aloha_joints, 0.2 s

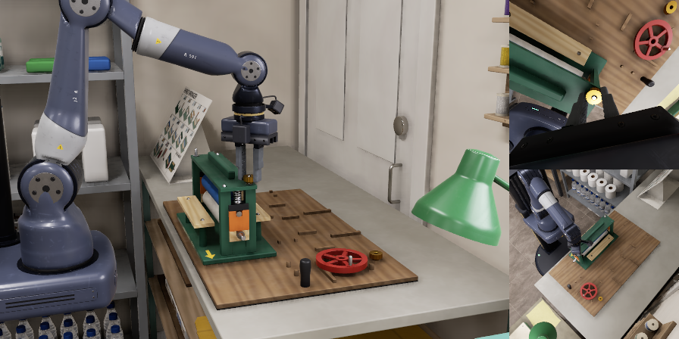R joints 8 20 88 0 71 -54, 464 -60 1079, 0 0 -100, 72 -70 0, 26. Torso joints 531. Base. Camera 111 -1284 1415, 28 93 -25, 96 -29 -1
[0.148, 0.354, 1.540, 0.001, 1.247, -0.946, 0.24, 0.531, 0.000, 0.000, 0.000]

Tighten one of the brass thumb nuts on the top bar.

[0.148, 0.354, 1.542, 0.001, 1.246, -0.468, 0.17, 0.531, 0.000, 0.000, 0.000]
